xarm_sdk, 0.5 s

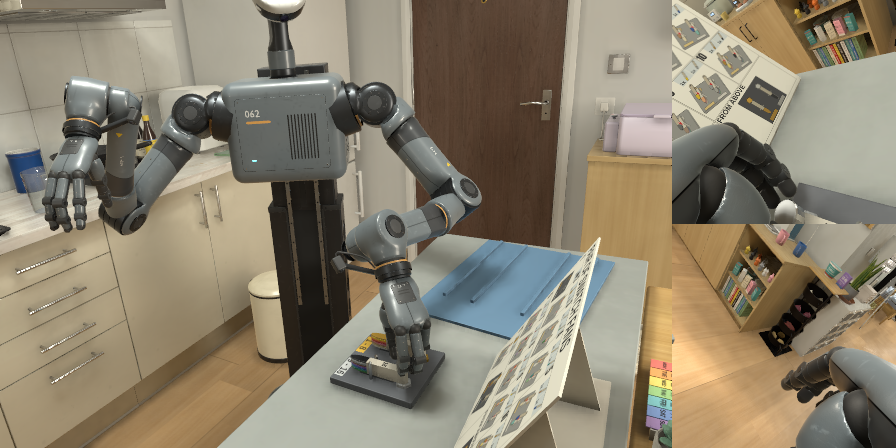R 480 -301 325, 0 1 -100, 100 0 0, 96, tips 17 -13 122, 29 106 123, 6 107 125, -18 107 121. L 578 251 65, 0 -1 -100, -93 -38 0, 30, tips 17 -24 123, 26 -70 124, 6 -71 124, -13 -40 63. Base. Camera 1338 240 596, -93 -10 -34, -8 99 -7
right.set_servo_cartesian([480.2, -300.8, 324.9, -179.8, -0.3, 89.7])
right.set_gripper_position(850)
right.move_thumb(16.9, -12.7, 121.9)
right.move_index(29.1, 106.0, 123.5)
right.move_middle(5.6, 107.0, 124.6)
right.move_ring(-18.0, 106.8, 121.1)
left.set_servo_cartesian([578.0, 250.9, 64.9, 179.9, -0.3, -67.8])
left.set_gripper_position(268)
left.move_thumb(17.2, -23.7, 123.2)
left.move_index(25.6, -69.8, 124.3)
left.move_middle(5.6, -71.0, 124.2)
left.move_ring(-13.1, -39.8, 63.1)
base.move(0.0, 0.0, 0.0)

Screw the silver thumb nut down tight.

right.set_servo_cartesian([479.4, -301.2, 324.7, -179.8, -0.3, 89.7])
right.move_thumb(16.8, -12.7, 121.9)
left.set_servo_cartesian([582.3, 249.9, 66.1, 180.3, -0.1, -19.9])
left.set_gripper_position(269)
left.move_thumb(17.3, -23.4, 123.2)
left.move_index(26.0, -69.9, 124.3)
left.move_middle(5.6, -70.7, 124.2)
left.move_ring(-13.2, -40.0, 65.9)
base.move(0.0, 0.2, 0.0)
